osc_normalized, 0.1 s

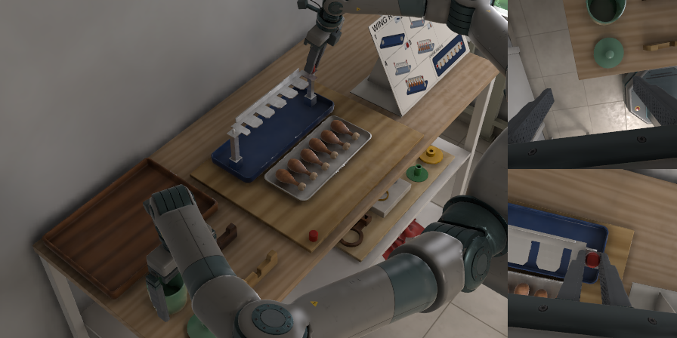R 799 -302 163, 26 2 -97, 10 -100 0, 22. L 479 523 242, 0 0 -100, 0 -100 0, 128. Base. Camera -166 1007 1415, 47 -51 -72, -75 -66 -3

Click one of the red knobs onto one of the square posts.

[0.000, 0.000, 0.000, 0.000, 0.000, 0.000, 0.46, 0.000, 0.000, 0.000, 0.000, 0.000, 0.000, -1.00, 0.000, 0.000, 0.000]
